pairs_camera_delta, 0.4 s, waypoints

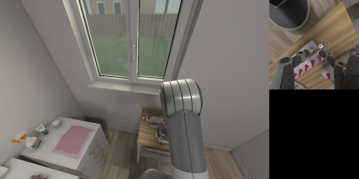R 237 402 786, -5 75 66, -60 -55 58, 32, tips 0 -29 176, 30 122 160, 0 26 179, -30 125 157. Base. Camera 891, 0 -79 -62

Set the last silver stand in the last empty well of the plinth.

position x=-87 y=-68 z=+87 rotation rx=-0.3 ry=+7.6 rz=+5.5 grip=+1 thumb thumb_x=+0 thumb_y=-1 thumb_z=+0 index index_x=+0 index_y=+4 index_z=-4 middle middle_x=+0 middle_y=+1 middle_z=+0 ring ring_x=+0 ring_y=+0 ring_z=+0 | base forward=+0 left=+0 turn_left=+0.0
